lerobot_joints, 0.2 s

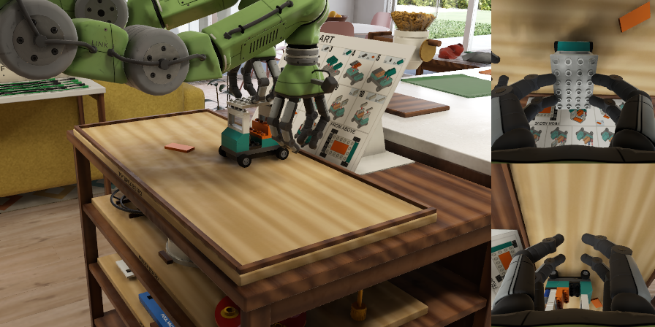R joints -2 15 49 47 124 143 -56, 591 -179 103, 0 0 -100, -100 -4 0, 26, tips 19 -21 147, 18 21 147, -18 20 146, -18 -21 147. L joints -22 30 45 34 125 141 57, 599 -9 149, 0 0 -100, 0 100 0, 48, tips 19 33 134, 18 -31 132, -18 -31 131, -18 33 133. Torso joints 761. Base. Camera -14 -950 404, 50 80 -34, 85 -53 1
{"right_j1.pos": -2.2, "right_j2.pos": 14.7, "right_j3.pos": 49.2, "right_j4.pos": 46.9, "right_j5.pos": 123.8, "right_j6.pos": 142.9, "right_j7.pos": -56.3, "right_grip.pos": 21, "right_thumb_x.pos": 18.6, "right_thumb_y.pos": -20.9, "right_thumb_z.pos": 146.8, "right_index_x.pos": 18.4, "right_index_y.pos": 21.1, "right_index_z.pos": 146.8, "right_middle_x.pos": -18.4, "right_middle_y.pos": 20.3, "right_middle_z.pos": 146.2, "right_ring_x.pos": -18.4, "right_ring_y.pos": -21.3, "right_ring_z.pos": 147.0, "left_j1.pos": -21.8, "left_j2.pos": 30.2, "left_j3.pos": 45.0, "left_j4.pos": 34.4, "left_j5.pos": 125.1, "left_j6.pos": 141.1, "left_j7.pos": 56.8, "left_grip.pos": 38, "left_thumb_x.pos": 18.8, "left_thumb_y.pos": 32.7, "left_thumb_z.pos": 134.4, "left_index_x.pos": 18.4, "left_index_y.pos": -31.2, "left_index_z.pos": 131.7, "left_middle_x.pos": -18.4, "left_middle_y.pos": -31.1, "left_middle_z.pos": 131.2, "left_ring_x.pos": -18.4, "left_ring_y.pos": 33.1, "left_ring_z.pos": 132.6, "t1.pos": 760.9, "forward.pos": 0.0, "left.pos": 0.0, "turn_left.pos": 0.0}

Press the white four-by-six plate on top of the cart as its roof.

{"right_j1.pos": -2.2, "right_j2.pos": 14.7, "right_j3.pos": 49.0, "right_j4.pos": 46.9, "right_j5.pos": 123.9, "right_j6.pos": 142.8, "right_j7.pos": -56.2, "right_grip.pos": 21, "right_thumb_x.pos": 18.6, "right_thumb_y.pos": -20.2, "right_thumb_z.pos": 146.7, "right_index_x.pos": 18.4, "right_index_y.pos": 20.9, "right_index_z.pos": 146.8, "right_middle_x.pos": -18.4, "right_middle_y.pos": 20.4, "right_middle_z.pos": 146.2, "right_ring_x.pos": -18.4, "right_ring_y.pos": -21.2, "right_ring_z.pos": 147.0, "left_j1.pos": -22.1, "left_j2.pos": 31.7, "left_j3.pos": 44.0, "left_j4.pos": 32.9, "left_j5.pos": 124.5, "left_j6.pos": 140.9, "left_j7.pos": 56.5, "left_grip.pos": 26, "left_thumb_x.pos": 18.8, "left_thumb_y.pos": 23.6, "left_thumb_z.pos": 131.7, "left_index_x.pos": 18.4, "left_index_y.pos": -18.3, "left_index_z.pos": 127.5, "left_middle_x.pos": -18.4, "left_middle_y.pos": -18.2, "left_middle_z.pos": 127.6, "left_ring_x.pos": -18.4, "left_ring_y.pos": 17.1, "left_ring_z.pos": 126.4, "t1.pos": 761.0, "forward.pos": -0.2, "left.pos": 0.1, "turn_left.pos": 0.0}
